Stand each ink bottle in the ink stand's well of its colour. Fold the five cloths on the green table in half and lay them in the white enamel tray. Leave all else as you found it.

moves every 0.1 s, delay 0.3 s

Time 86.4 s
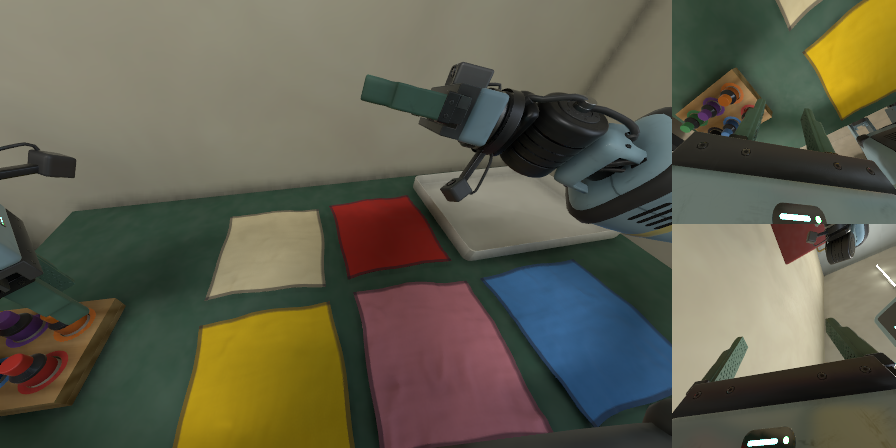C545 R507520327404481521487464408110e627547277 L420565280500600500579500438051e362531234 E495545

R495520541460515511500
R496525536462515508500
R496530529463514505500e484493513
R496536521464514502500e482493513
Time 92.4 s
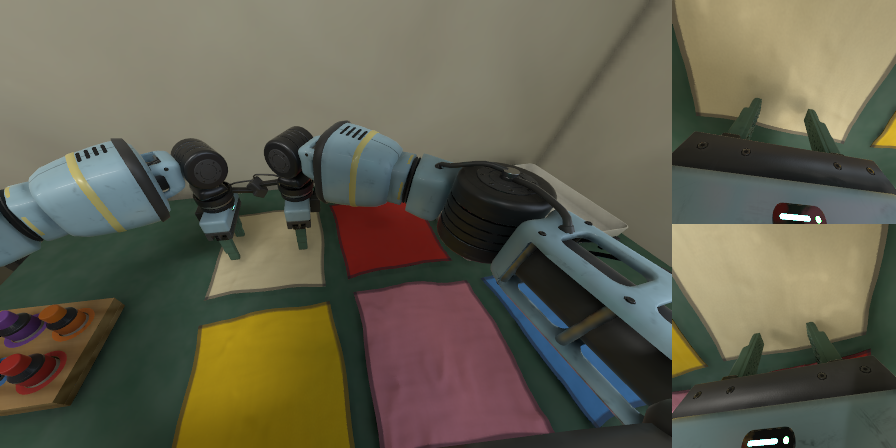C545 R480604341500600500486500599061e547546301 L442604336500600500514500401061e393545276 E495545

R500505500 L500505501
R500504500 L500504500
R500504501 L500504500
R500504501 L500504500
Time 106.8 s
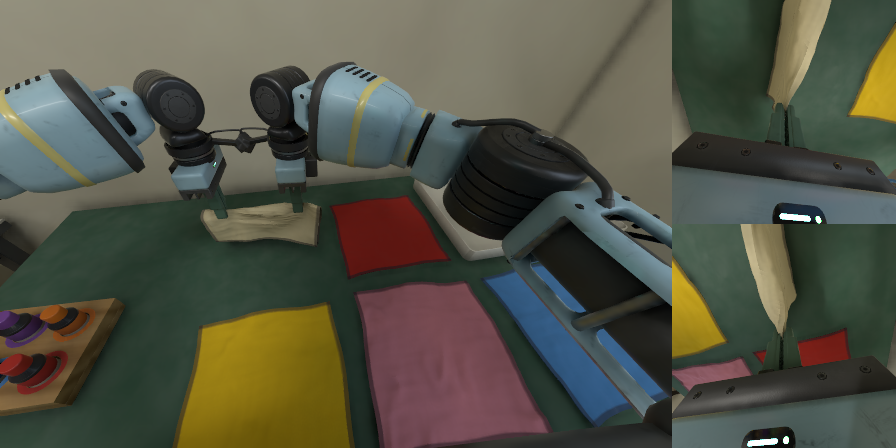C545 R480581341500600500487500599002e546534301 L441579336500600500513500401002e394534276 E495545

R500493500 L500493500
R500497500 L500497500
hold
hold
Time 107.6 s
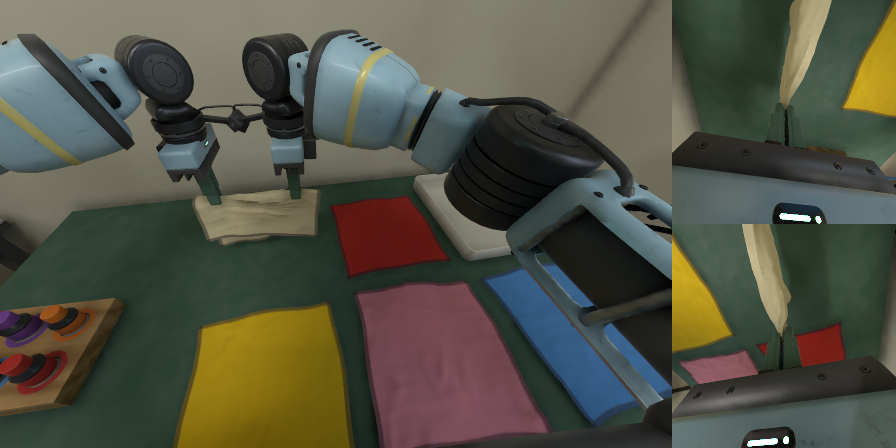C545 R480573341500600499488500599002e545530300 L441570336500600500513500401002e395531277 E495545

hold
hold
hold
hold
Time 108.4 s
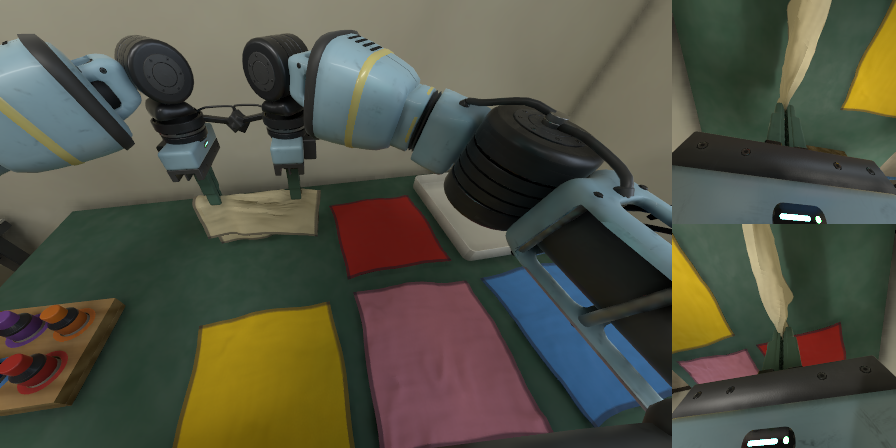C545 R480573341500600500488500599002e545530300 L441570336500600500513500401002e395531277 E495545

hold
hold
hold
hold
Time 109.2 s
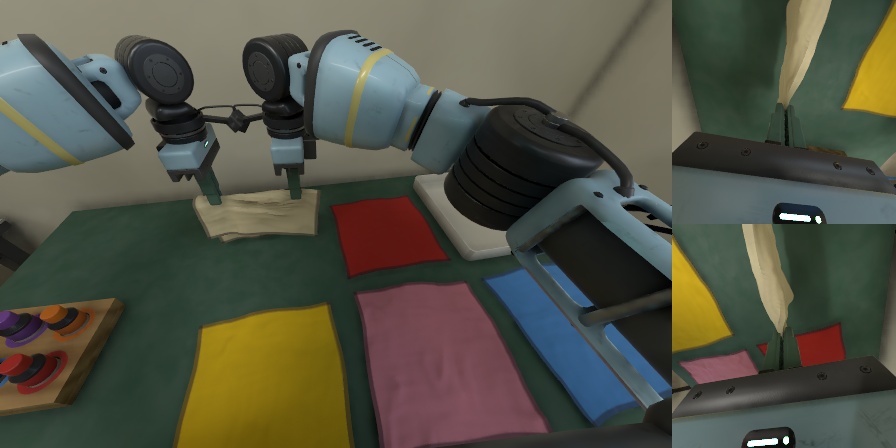C545 R480573341500600500488500599002e545530300 L441570336500600500513500401002e395531277 E495545

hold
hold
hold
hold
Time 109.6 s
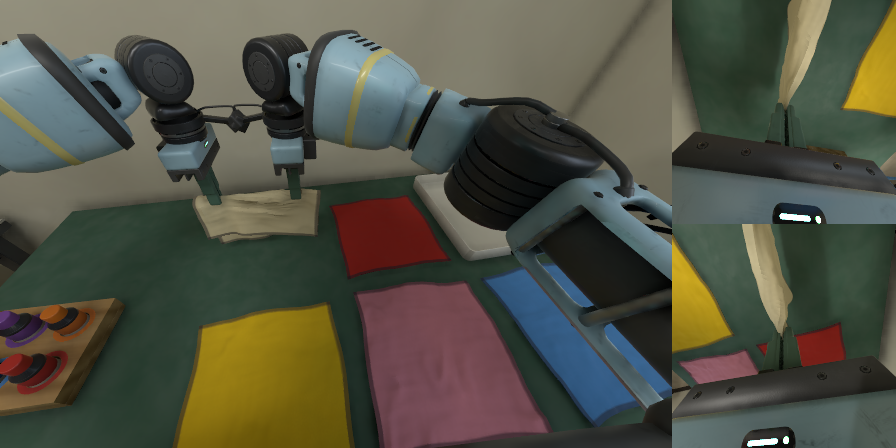C545 R480573341500600500488500599002e545530300 L441570336500600500513500401002e395531277 E495545

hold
R502498501501500500500 L502499501501500500500
R504497502 L504497502
R506496503502500500500 L506495503502500500500
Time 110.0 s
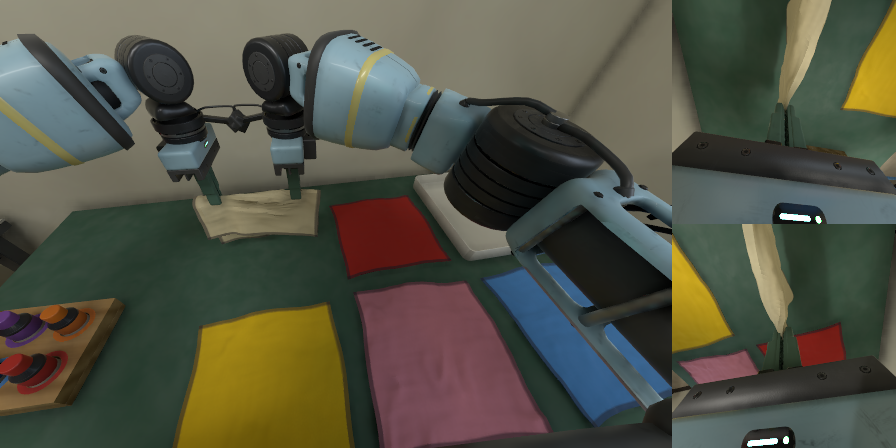C545 R480573341500600500488500599002e545530300 L441570336500600500513500401002e395531277 E495545

R509494504502500500500 L509494504502500501500e506493502
R513492506503500501500 L513493506503500501500
R517492508505500501500 L517492508505500500500
R520493511506500501500e524494502 L520493511506500500500
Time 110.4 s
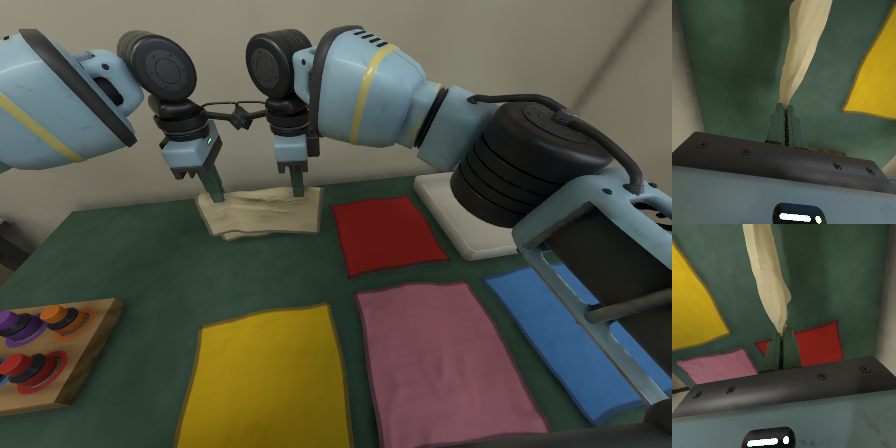C545 R482572342500600501487499599002e546530300 L443569337500600502513502401002e396530277 E495545

R522492514507500501500 L522492513507500501500
R525494516507500501500 L525494515508499501500e519492508
R526495518508499501500 L526495518509499501500
R527498520509499501500 L527499519509499502500
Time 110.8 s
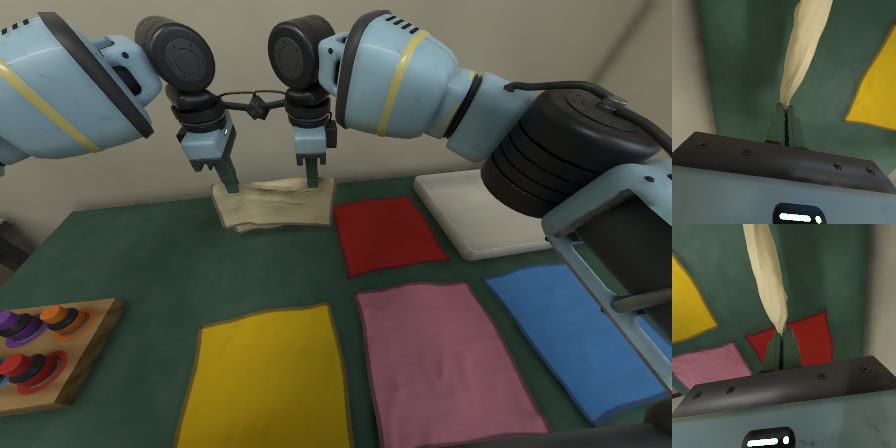C545 R490568346498600510487490599002e555527301 L451566341499600510513510401002e401527279 E495545

R528499521510499501500 L528500520510499502500
R529500522510499501500 L529500520510499501500
R529500522510499501500e529501497 L529500520510499501500
R528500522510500502500e528499496 L528500520510500501500
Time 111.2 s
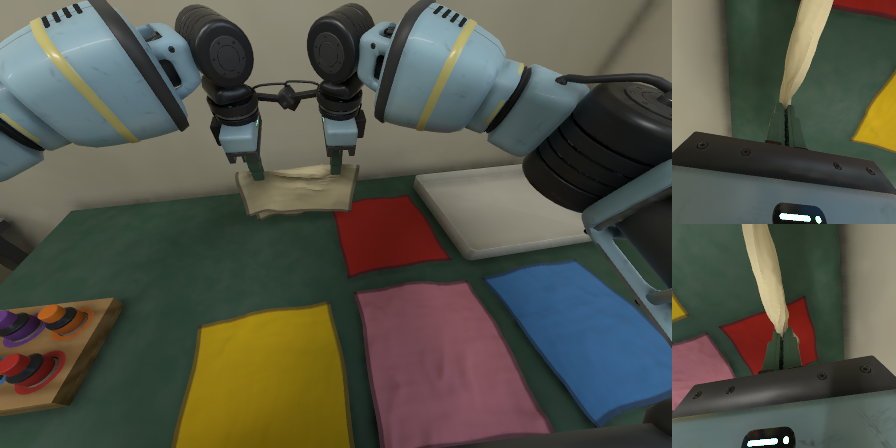C545 R501566354496598522486478597002e566526302 L463563349496597522514523404002e410525283 E495545

R528500521509500502500 L528500520510499501500
R528500521509499501500 L528501520509499502500
R529499522510499501500 L529499521510499502500
R529500522510499501500 L529500520510499501500
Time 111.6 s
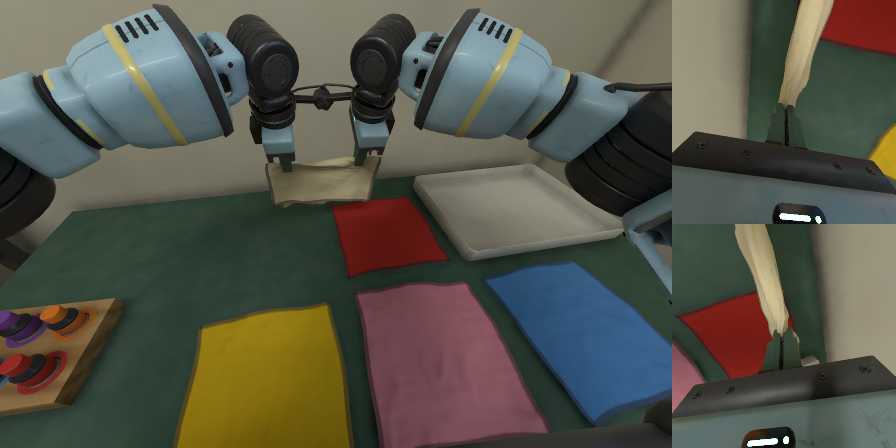C545 R514567364494593536486463592002e579527301 L475564358494593536515537408002e421525287 E495545

R528499521510499502500 L528500520510499501500
R525498520509499502500 L525499519509499501500
R523499518508500501500 L523499516508500501500e528500500
R520499515507500500500 L519499513507500501500e524499499
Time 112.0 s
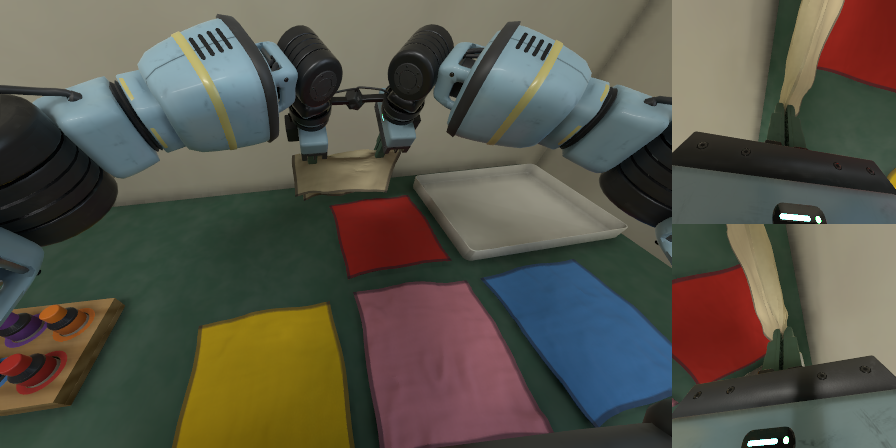C545 R526567374491587549485451586002e589530299 L488564367491587549515550415002e434526289 E495545

R516499511506500500500 L515499511506499501500
R510499508504500501500 L510499507504499501500
R506500505 L506500504503500501500
R503500502501500500500 L503500502
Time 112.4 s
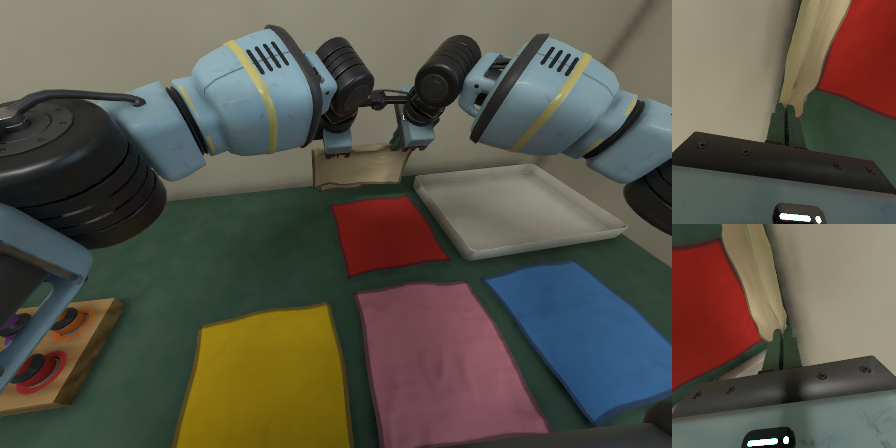C545 R536566381489581558485441579002e597533297 L497563374489581558515559421002e447526289 E495545

hold
hold
hold
hold
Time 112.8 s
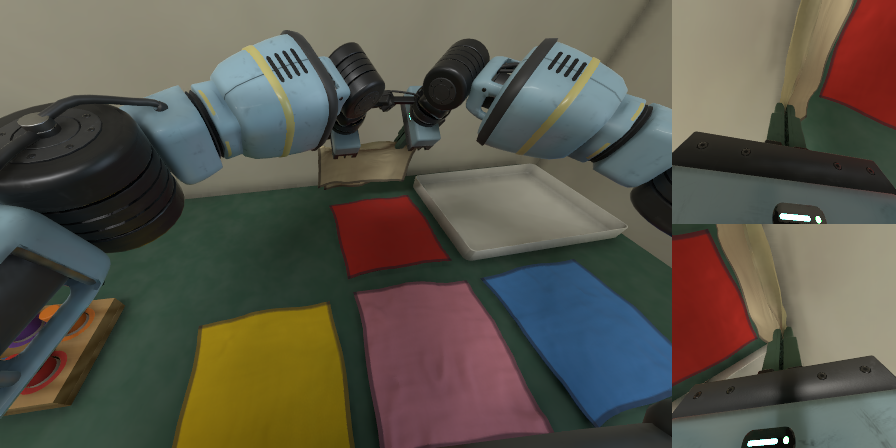C545 R538566383489579560486438578002e599533296 L500563376488578561515562423002e451527289 E495545

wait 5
B500498500
B501494500
B502490500
B502486500
B502483500
B503480500
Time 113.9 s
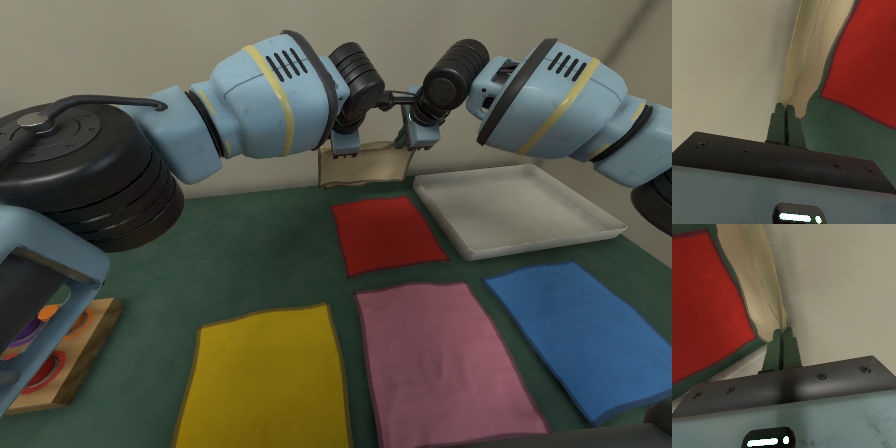C545 R538566383489579560486439578002e599533296 L500563376489578561515562423002e452527289 E495545

B504476500
B504473500
B504471500
B505469500
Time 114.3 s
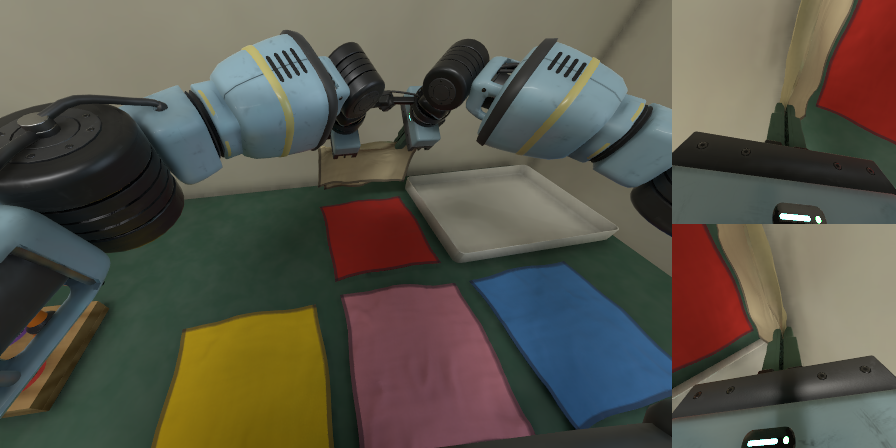C545 R538566383489579560486439578002e599534296 L500563376489578561515562423002e451527289 E495545

B505467500
B505465501
B506464501
B506463500
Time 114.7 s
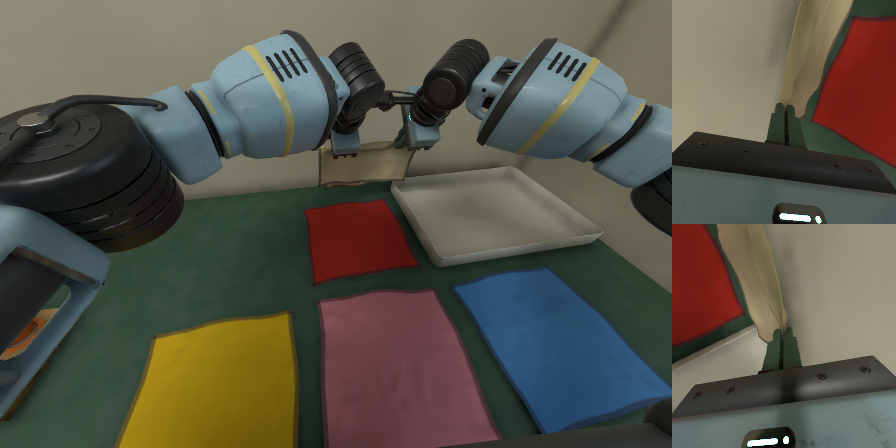C545 R538566383489579560486439578002e599534296 L500563376489578561515562423002e451527289 E495545

B506462500
B506462500
B506462500
B505463500
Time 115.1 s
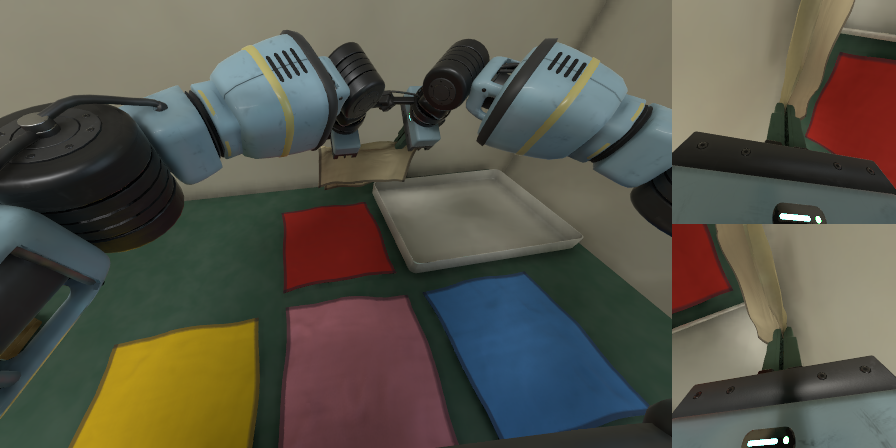C545 R538566383489579560486439578002e599533296 L500563376489578561515562423002e451527289 E495545

B505464500
B506465500
B506466501
B505468501
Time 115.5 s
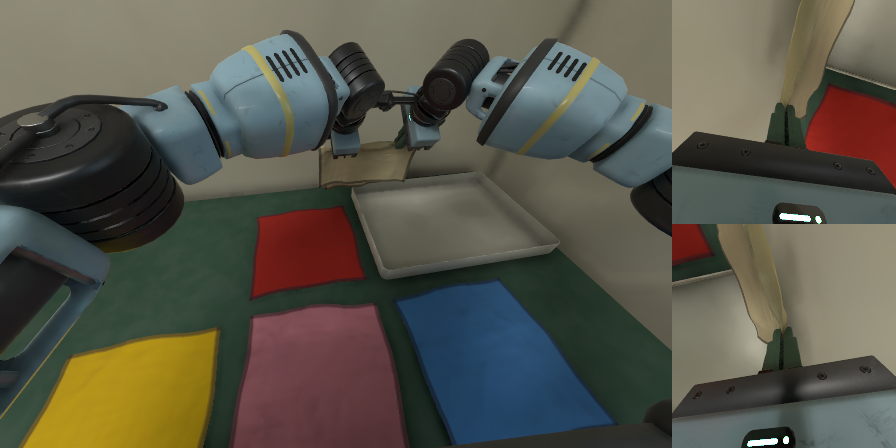C545 R538566383489579560486439578002e599533296 L500563376488578561515562423002e451527289 E495545

B504470500
B504473500
B504476500
B503479500
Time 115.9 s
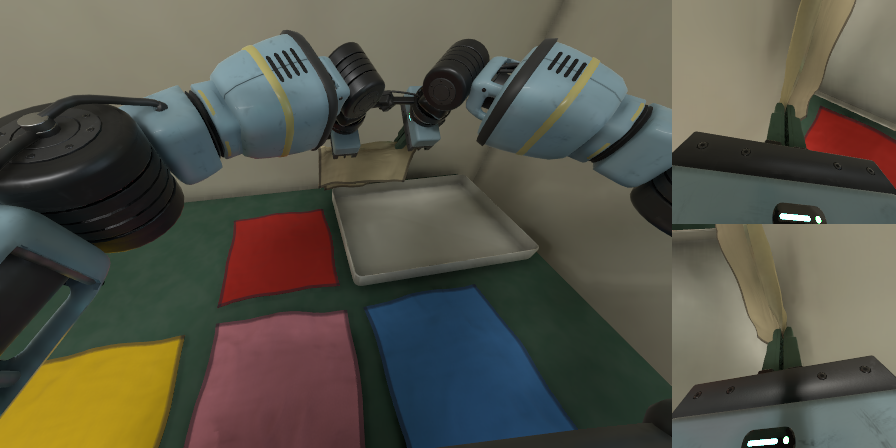C545 R538566383489579560486439578002e599533296 L500564376488578561515562423002e451527288 E495545

B502482500
B502486500
B502490500
B501493500
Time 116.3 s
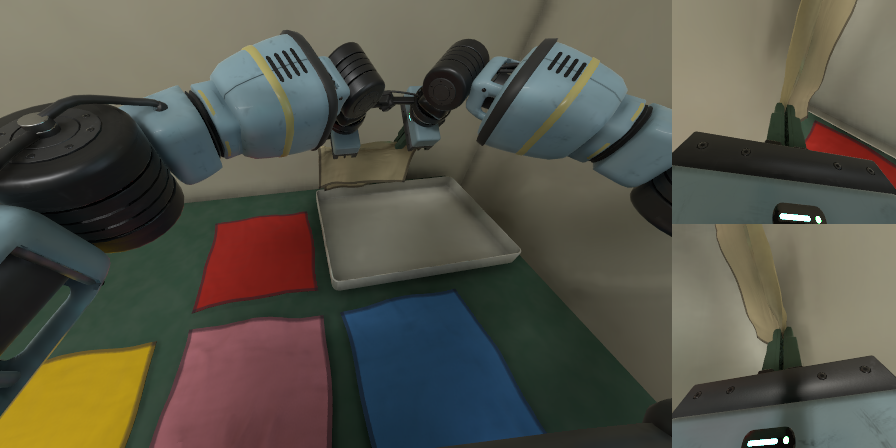C545 R538566383489579560486439578002e599533296 L500563376488578561515562423002e451527289 E495545

hold
hold
hold
hold
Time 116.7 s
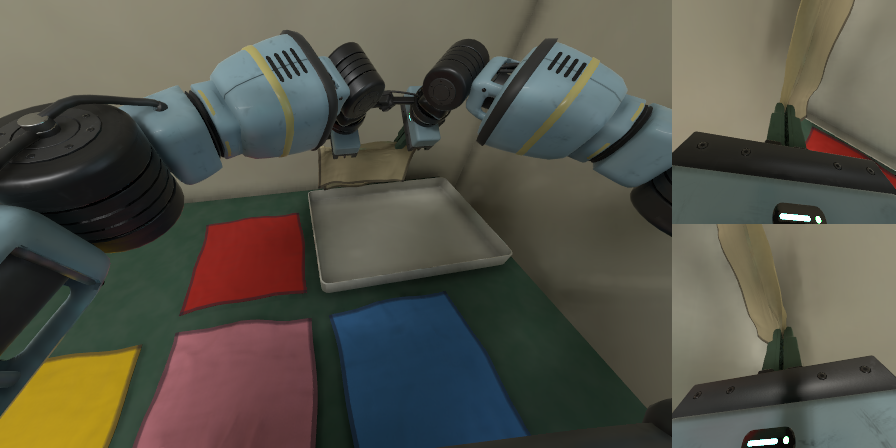C545 R538566383489579560486439578002e599533296 L500563376488578561515562423002e451527289 E495545

hold
hold
hold
hold
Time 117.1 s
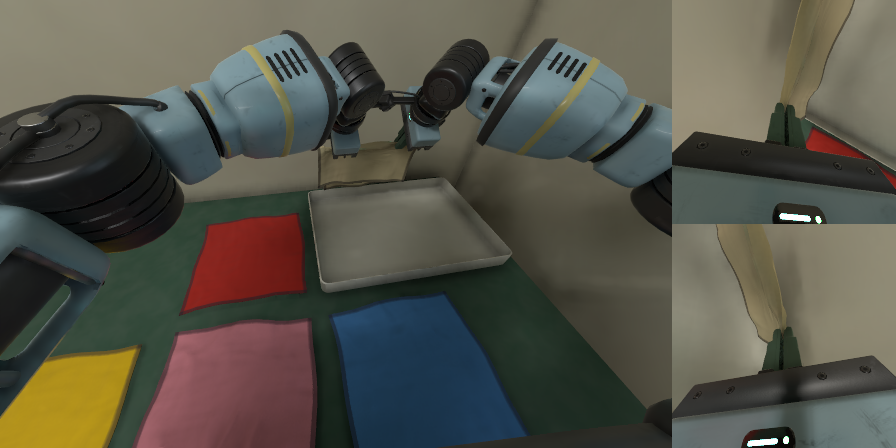C545 R538566383489579560486439578002e599533296 L500563376489578561515562423002e451527289 E495545

R500503500 L500503500
R500506500 L500506500
R500511500 L500511500
R500515500 L500515499
R500517499 L499517499
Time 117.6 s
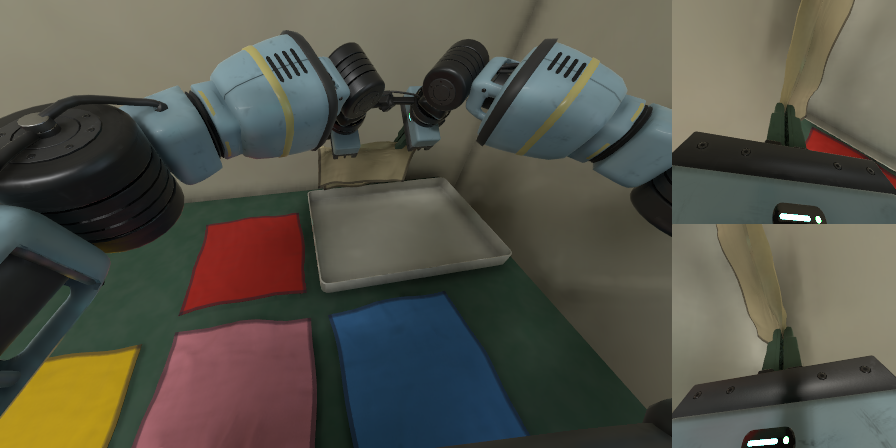C545 R538566383489579560486439578002e599534296 L500564376489578561515562423002e451527289 E495545

R500517499 L499518499
R500517498 L500517498
R500516497 L501516496499500500500
R501515496 L501514495
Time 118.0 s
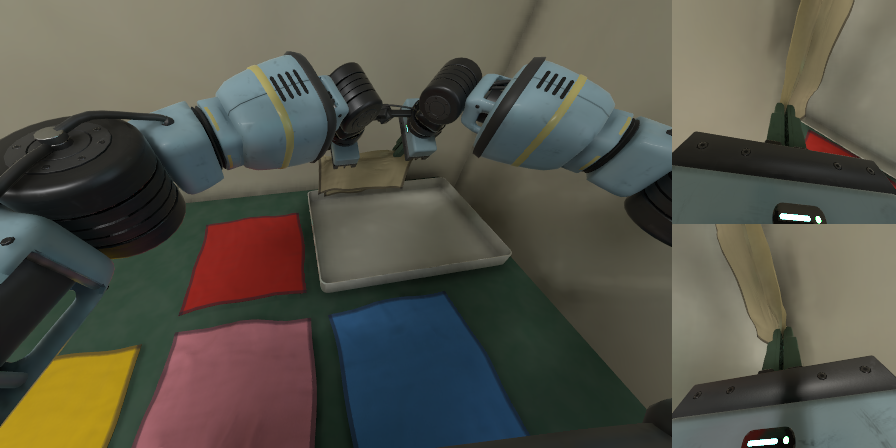C545 R538572383489579560486439578002e600537296 L499570376488578561515562423002e450530289 E495545

R501513494 L501512494
R501511492499500500500 L501511492
R502510490 L501510489499500500500
R503508488498500499500 L502508488497500499500
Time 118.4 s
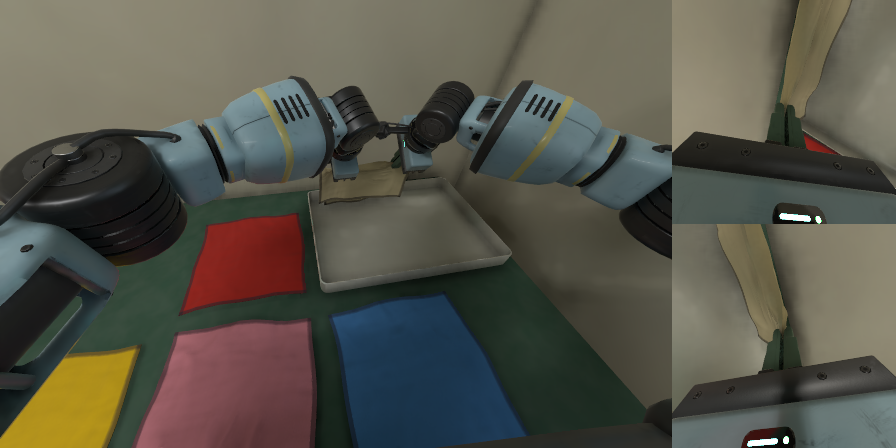C545 R538579382489579560486439578002e601540295 L500576375489579560515561422002e449534290 E495545

R503507487497500499500 L503507488497500499500e496497500
R502508488497500499500e505498497 L502507488497500500500e496498500
R502509489497500500500 L502508488497500500500
R501508490497500500500 L502510489497500499500
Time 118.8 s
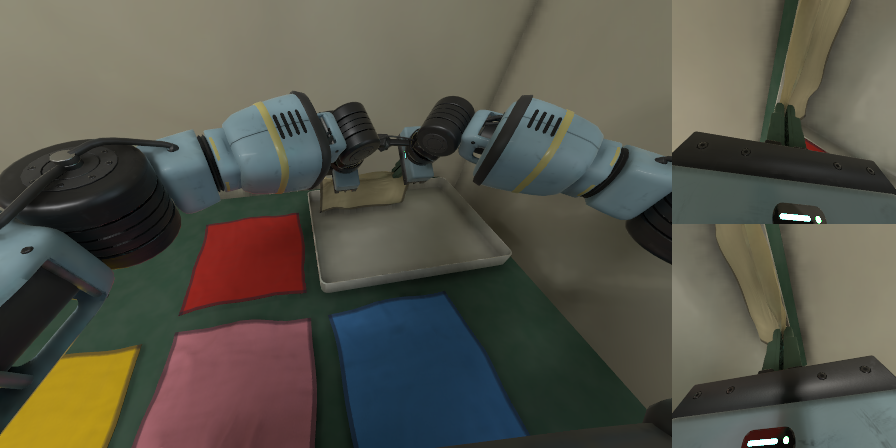C545 R539584377489580559485440579002e604542294 L501581370489580559515560421002e446535290 E495545

R501510491497500499500 L502510491497500499500
R501508494 L501507494
R501505496499500500500 L500505496499500500500
hold
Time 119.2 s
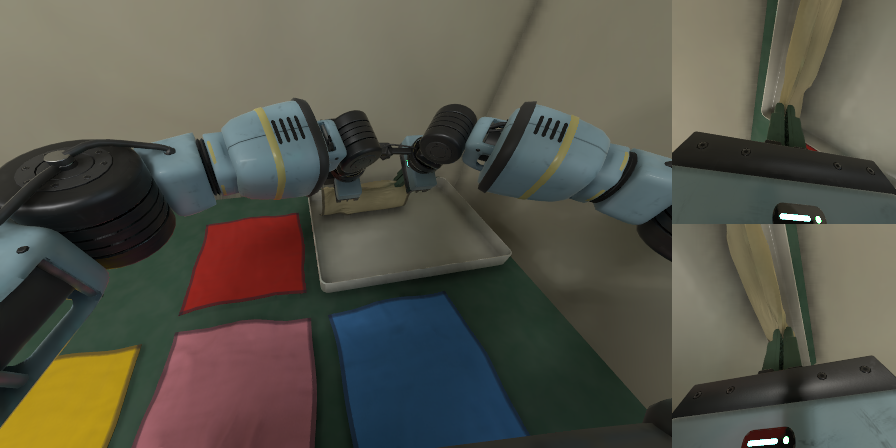C545 R540588372490583555485444581002e606542293 L501585365490583555515556419002e444536291 E495545

hold
R500501500 L500500500
hold
R500500500
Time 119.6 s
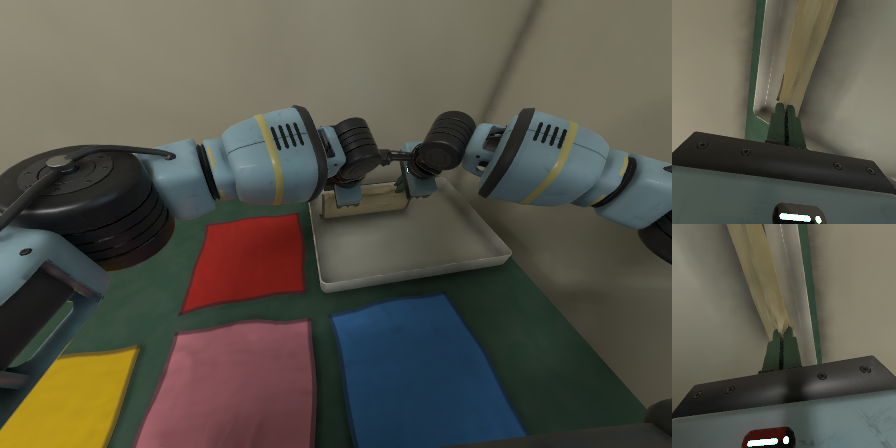C545 R540590370490584554485445582002e607543293 L502587363490584554516554418002e444537291 E495545

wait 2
R501502498 L501502498
R501504495 L501504495
R502507492499500500500 L501507492499500500500
R502509489 L502509489
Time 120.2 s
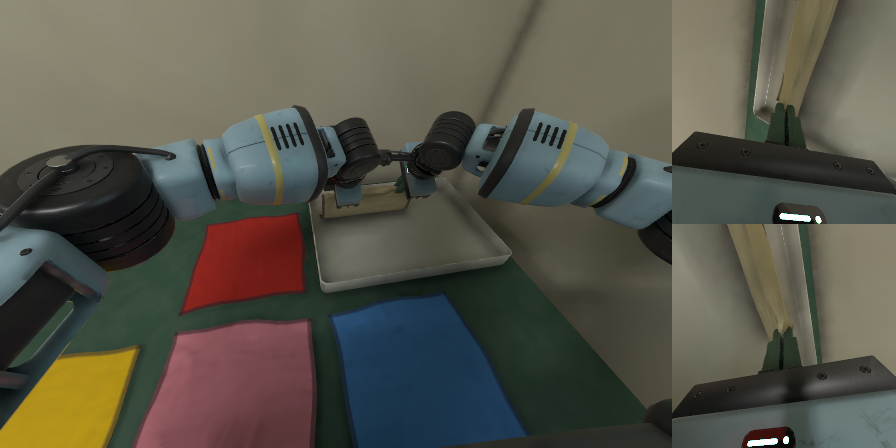C545 R540590370490584554485445582002e607543293 L502587363490584554516554418002e444537291 E495545

R502511487498500499500 L502511487498500500500
R502512486 L502511486
R502512486498500500500 L503511486498500500500
R503512486 L503511486
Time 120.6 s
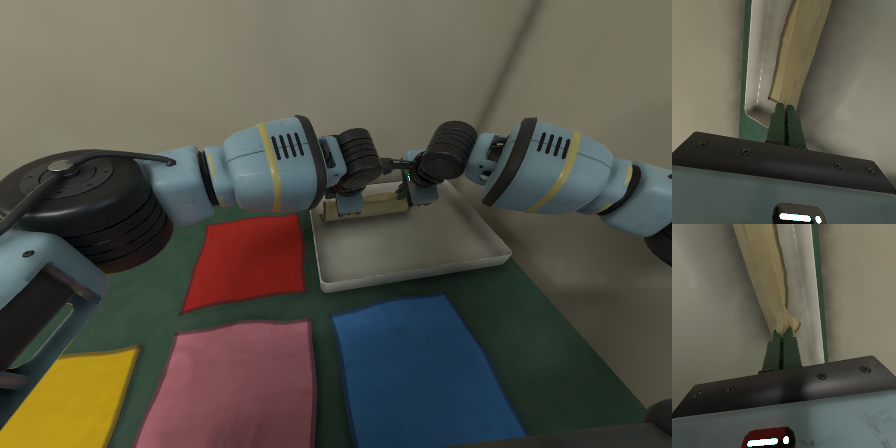C545 R541593366490584553485446583002e609544291 L503591359490585553516553417002e442538291 E495545

R503512486498500500500 L503511486499500499500e496501500
R502512487 L502512486498500499500
R502511488498500499500 L502511488
R502512489498500499500 L502512489498500500500
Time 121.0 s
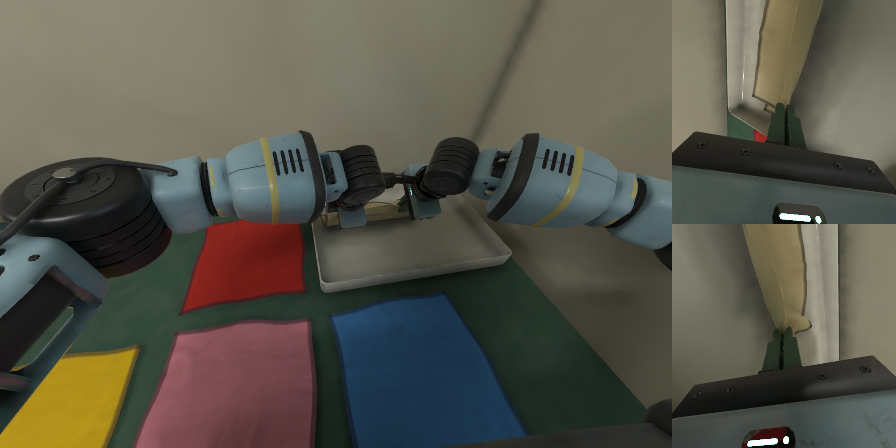C545 R542599360491586551484449584002e612546289 L504596353490586551516551416002e441540291 E495545

R502512491498500500500 L501511491498500500500
R502510493498500500500 L501510492498500500500
R501507495e500499500 L501508495498500500500
R500505496499500499500 L501505497
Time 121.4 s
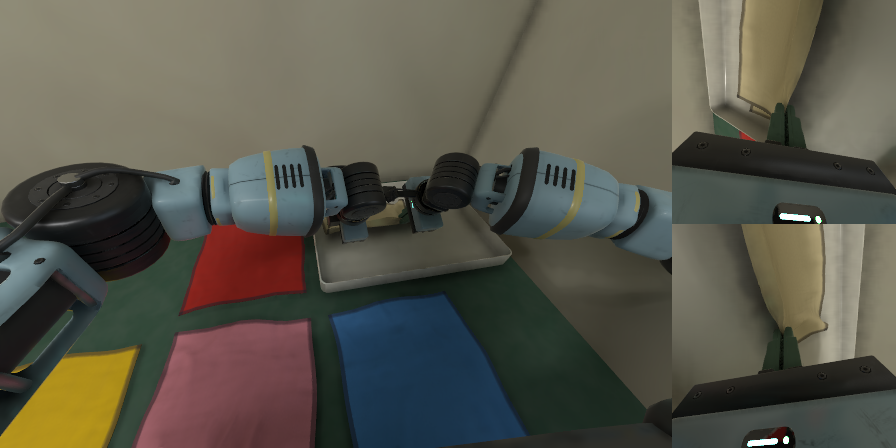C545 R543604354491587548484451586002e614548288 L505601347491587548516549414002e440541291 E495545

R500502498499500500500 L500502498
hold
R500500501
hold
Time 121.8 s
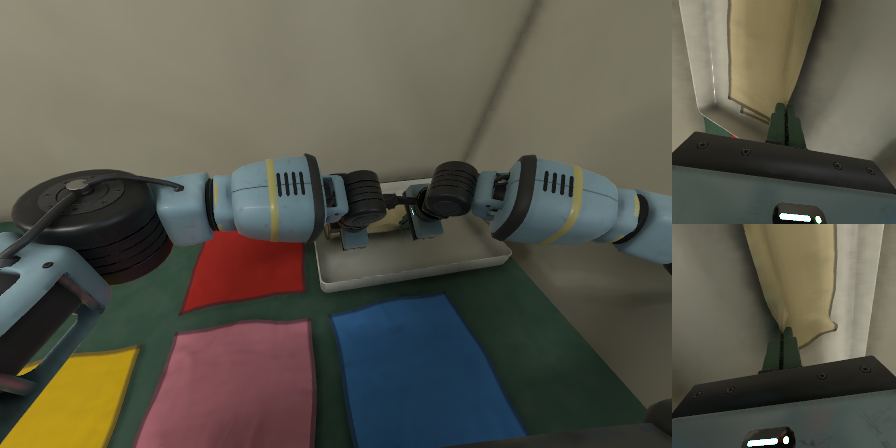C545 R543607352492588546484453587002e614549287 L505604345491588546516547413002e440543291 E495545

hold
R500500500500500500529 L500500500500500499529
hold
hold
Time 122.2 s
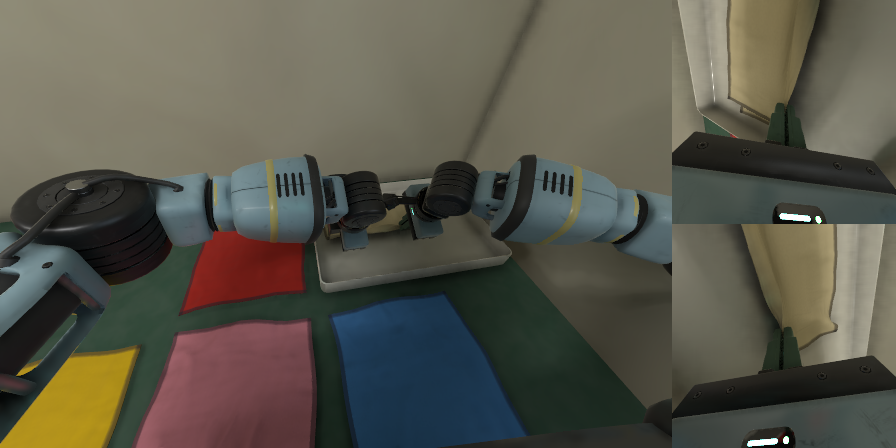C545 R543607353491588546484453587002e614549287 L505604345491588546516547413002e440543291 E495545

hold
hold
hold
hold
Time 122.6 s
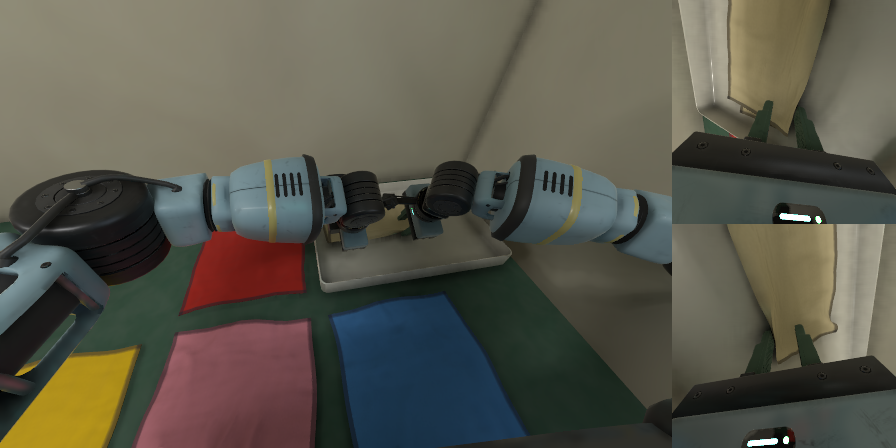C545 R543607353491588546484453587031e614549287 L505604345492588546516547413031e439543291 E495545

R500498499 L500498500
R500495499 L500496500499500500500
R500492499499500500500 L501492499
R500490498498500499500 L501489498499500500500
R500488497498500499500 L500488497498500500500
R500486497498499500500 L499487498497500500500
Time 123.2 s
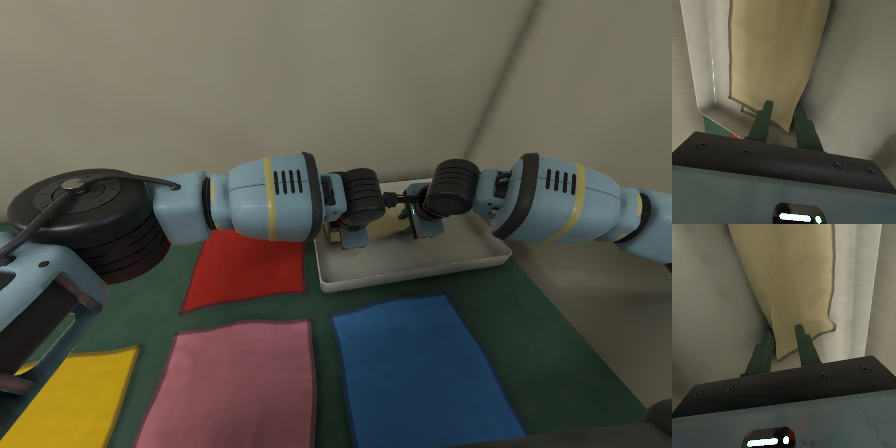C545 R543605352491588546484453587031e615548287 L505603345492589546516546413031e439543291 E495545

R499484498497500500500 L499484499496500500500
R498483499495500499500 L498482499495500499500
R496481500493500499500 L496481500494500499500
R495479501493500499500 L495480501493500499500e499487499
